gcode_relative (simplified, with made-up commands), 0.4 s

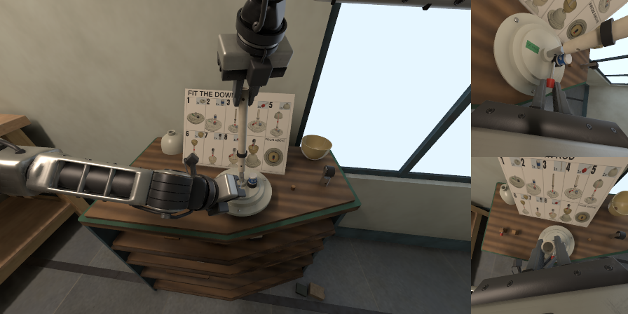R 486 7 343, 47 15 -87, 31 -95 0, 21. L 410 13 114, 53 -51 -67, -5 -81 58, 14. Base. Head 3 38. Camera 126 5 464, 79 4 -62, 5 -100 0

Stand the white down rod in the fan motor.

T1 G91 G1 X0.5 Y-1.4 Z-4.7 A0.0 B0.0 C0.0 S0.0
T2 G91 G1 X0.0 Y0.0 Z0.0 A0.0 B0.0 C0.0 S0.3
